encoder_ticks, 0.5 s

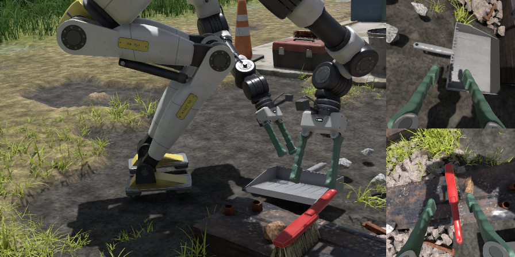R joints 78 58 -71 84 -84 -42 77, 375 -610 228, -32 -44 -84, -70 71 -10, 75. L joints 59 6 -77 67 0 -26 -140, 447 -119 108, 31 -55 -78, -69 -69 22, 60. Torso joints 25. Camera 30 -1643 724, 6 95 -32, 99 -9 -6
2931,2711,1241,3007,1096,1572,2927,75,2720,2121,1173,2805,2046,1758,460,60,25

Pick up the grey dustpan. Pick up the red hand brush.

2953,2696,1163,2955,1181,1591,2882,56,2727,2103,1173,2760,2036,1788,461,42,24
